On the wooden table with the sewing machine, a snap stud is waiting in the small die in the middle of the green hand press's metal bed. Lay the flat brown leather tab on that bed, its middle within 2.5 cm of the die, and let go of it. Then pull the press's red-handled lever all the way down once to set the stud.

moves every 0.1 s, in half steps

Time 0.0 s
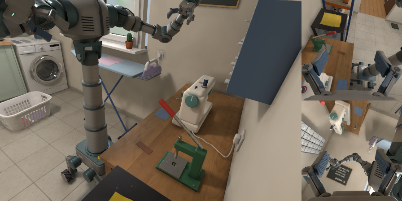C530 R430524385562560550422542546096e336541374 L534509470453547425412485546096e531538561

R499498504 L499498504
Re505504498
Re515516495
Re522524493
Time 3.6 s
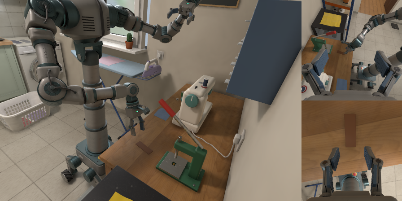C530 R497638411525594477432500426054e413578387 L535509470453547425412485546096e531538561

R498500499500500500494
R509528493497500497500e515494499
R521564484494502493500e528492504
R521570484496502494500e529492509
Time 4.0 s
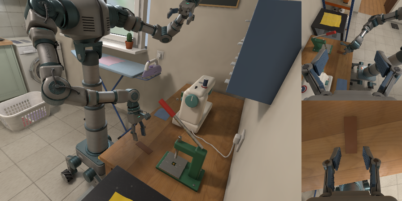C530 R500648409527593474432499427048e416577387 L535509470453547425412485546096e531538561

R512556490498500495500e521498512
R504540495e513502511
R498528499e510502508
R496514499e507498503
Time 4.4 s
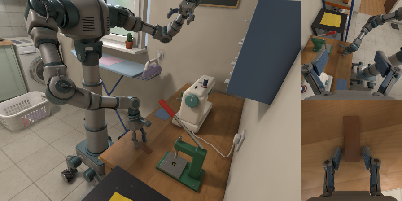C530 R502656409529592473432500427048e419577389 L535509470453547425412485546096e531538561

hold
hold
R495504496499500502460
R495504496499500502460
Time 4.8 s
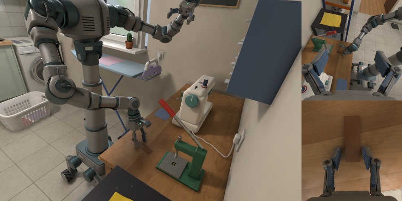C530 R502656409529592474432501427048e419577389 L535509470453547425412485546096e531538561

R495504496497500501460
hold
hold
R492506493499502502463
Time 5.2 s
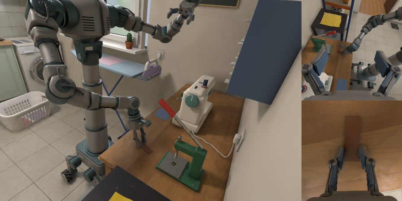C530 R502655409530592474432501427033e419577389 L535509471453547425412485546096e531538561

hold
hold
hold
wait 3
R498478493499498502500
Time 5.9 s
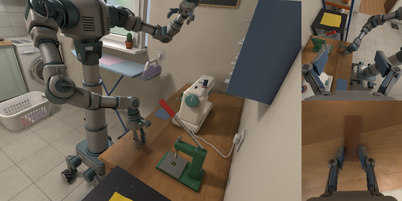C530 R502655409529592474432501427033e419577389 L535509470453547425412485546096e531538561

R505450487497496501500
R529444468498492499500
R552456447500486500500
R565476435500482500500
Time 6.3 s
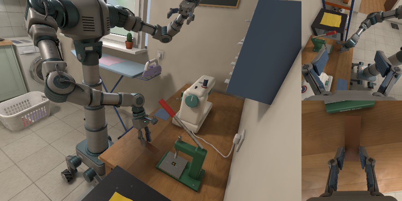C530 R510646400531592476438500422033e422571384 L535509470453547425412485546096e531538561

R570494434498482499500
R561504440499486497500
R549504450499490497500
R525502473
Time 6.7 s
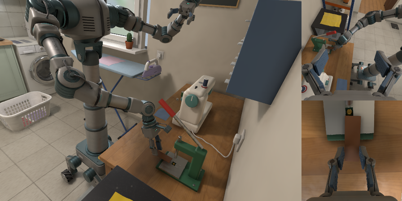C530 R523647388534591478446500416033e430566386 L535510470453547425412485546096e531538561

hold
R496498500
hold
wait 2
R496496500
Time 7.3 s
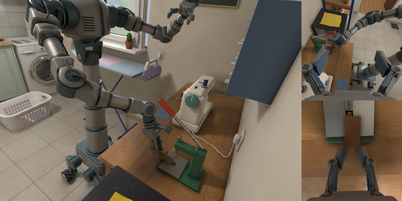C530 R523647388534591478446500416033e431566386 L535509470453547425412485546096e531538561

hold
hold
R496496499
hold
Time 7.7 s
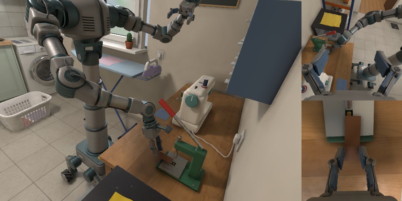C530 R523647388534591478446500416033e431566386 L535509470453547425412485546096e531538561

hold
R523498483
R551500468500498500500
R553502469
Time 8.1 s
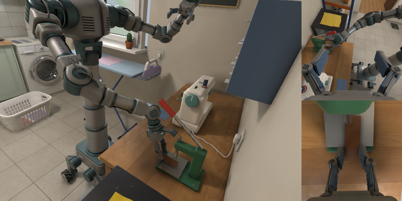C530 R530648384534591478446500416033e436565390 L535509470453547425412485546096e531538561

R540506474
R523510483500500500500
R512510490
hold
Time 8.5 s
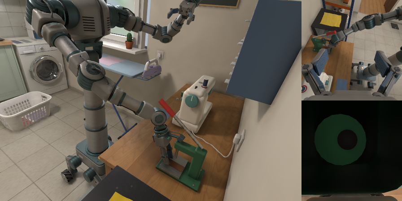C530 R536651380534592479446500416033e445564400 L535509470453547425412485546096e531538561

R498498499
hold
hold
R494498500500500500521
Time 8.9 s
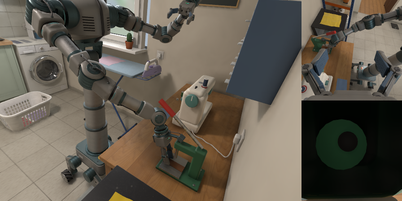C530 R536651380534592479446500416033e446563400 L535509470453547425412485546096e531538561

hold
hold
hold
R495492502
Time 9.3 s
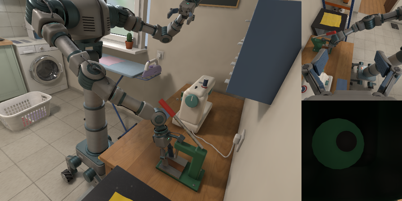C530 R536651380534592479446500416054e446564400 L535509470453547425412485546096e531538561

R483476511
R465458519
R441450531502500501500e434504430
R425448545503500503500e430504435
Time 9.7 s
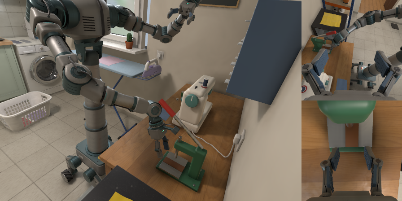C530 R527642386534592479446500416054e436564388 L535509470453547425412485546096e530538561

R420444549e436498444
R422438548503500503500
R432428543
R441420538503500503500
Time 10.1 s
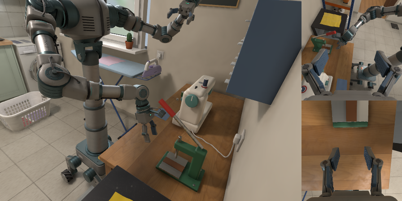C530 R511628395532592480447501415054e422562377 L535509470453547425412485546096e530538561

R450410530502500505500
R459402525
R472396517502500505500
R481394510
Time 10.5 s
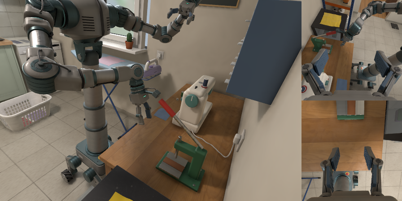C530 R504610400531593481447500415054e419555370 L535509470453547425412485546096e530538561

R495392502503502503500e516462487
R511396493503502503500e524462492
R535412475502500505500e538462501
R557434462e546462509
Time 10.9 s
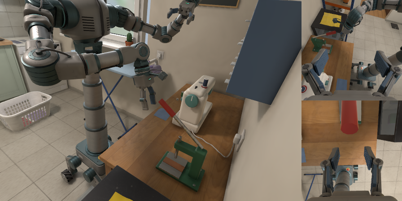C530 R509588397528594483447500415054e423546368 L535509470453547425412485546096e531538561

R566466456501500503500
R563490458501500503500
R552502464
R538506474
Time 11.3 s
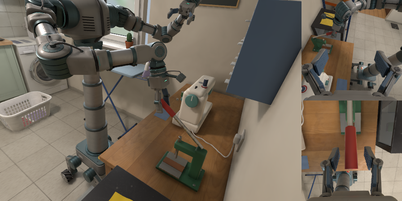C530 R522586389526595484446500416054e432541371 L535510470453547425412485546096e530538561

R516502485
R502498494
hold
hold
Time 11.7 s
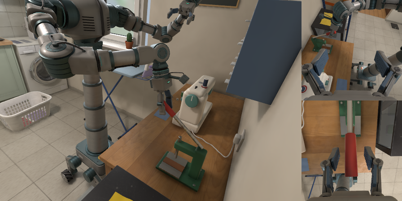C530 R524586387526595483447500415054e433541372 L535509470453547425412485546096e530538561

R496498499500500500460
R496498499500500500460
R496498500500500500460
R496498500500500500460
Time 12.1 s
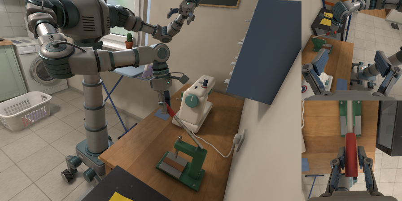C530 R524587388526595484447500415023e433541372 L535510470453547425412485546096e530538561

R496498499500500500474
hold
hold
hold
R493500497
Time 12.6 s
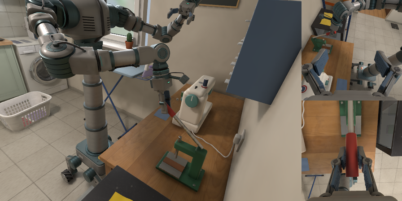C530 R524587388526595484447500415023e433541372 L535509470453547425412485546096e530538561

R486516503497500497500
R478534509497500492500
R472552511495500492500
R470564512493500489500
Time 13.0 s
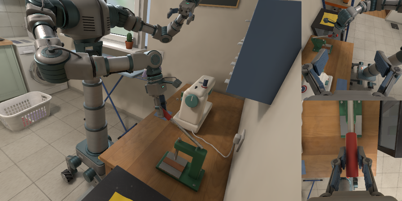C530 R521593390531593480447500415023e429545371 L535509470453547425412485546096e531538561

R472572511493500489500
R475574510493500489500
R481572506493500491500e479544511
R483570504495498492500e484542515
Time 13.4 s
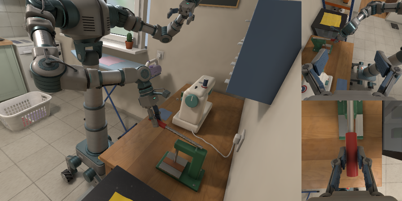C530 R517610392542587473446500416023e423554372 L535509470453547425412485546096e531538561

R487560501498498495500e489532513
R489552500499498497500
R492544499500498500500
R492538499500498500500
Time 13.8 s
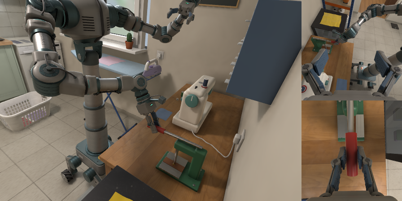C530 R517616392546584470446500416023e421559374 L534509470453547425412485546096e531538561

R492536499
R492536499
hold
hold
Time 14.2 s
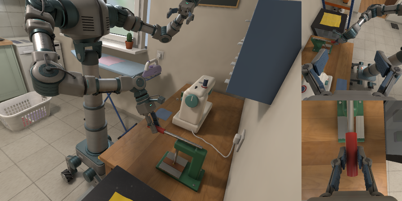C530 R517617392548582469446500416023e420560374 L534509471453547425412485546096e531538561

R492496499508498514500
R493458497512498519500
R498426495513498522500
R505412491511500517500
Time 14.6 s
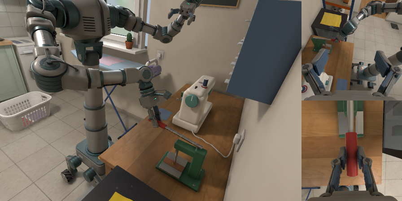C530 R517608392538590476446500416023e424553372 L536510470453547425412484546096e531538561

R512412485508500512500
R517422483507500511500
R517436483507500511500
R515452484505500508500
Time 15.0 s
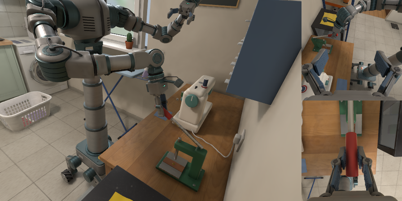C530 R522591389528594483447501415023e430544371 L535510470453547425412485546096e531538561

R506474489
R500490494
hold
hold
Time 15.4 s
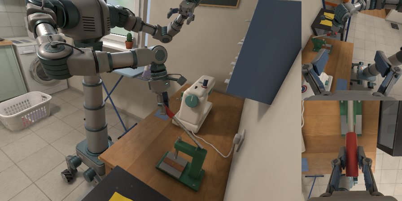C530 R523588389527595484447501415023e432542371 L535509470453547425412485546096e531538561

R495498496498500499540
R495498496498500499540
R494498498500500500540
R497496501500500500533
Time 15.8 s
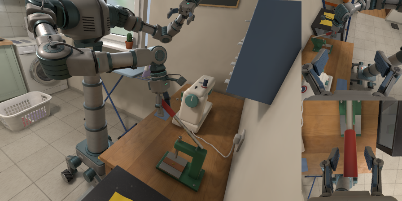C530 R523589388527595483447500415065e432542371 L535509470453547425412485546096e531538561

hold
hold
R495496502
R479484509e493506497
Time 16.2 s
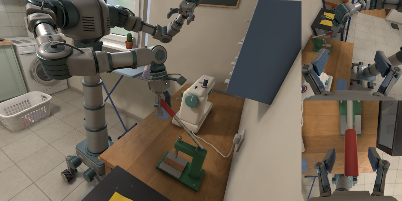C530 R522588389527595483447500415070e432542371 L535509470453547425412485546096e530538561

R463472520499500497500
R446464531
R436460540499502497500
R431462542
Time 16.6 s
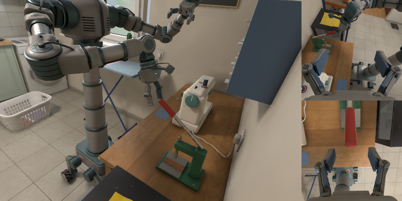C530 R511581396530594481446500416070e426541367 L535509470453547425412485546096e531538561

R431468542499500497500
R439474537
R450482530
R470490518
